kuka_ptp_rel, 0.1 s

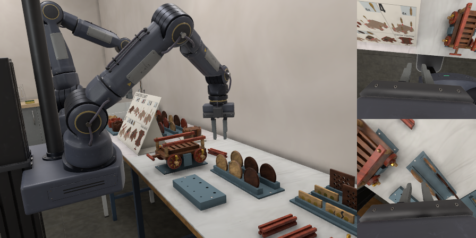R joints 5 46 19 86 -39 60 -19, 529 -155 150, -1 0 -100, 78 -62 0, 26. L joints 64 -10 59 119 -12 65 0, 319 264 292, 0 0 -100, -1 -100 0, 26. Torso joints 564. Base. Camera -44 -1048 440, 41 89 -20, 90 -43 -8

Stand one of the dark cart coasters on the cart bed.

R: PTP_REL {A1 1.60, A2 0.56, A3 0.63, A4 -1.35, A5 -0.56, A6 0.49, A7 -5.52}
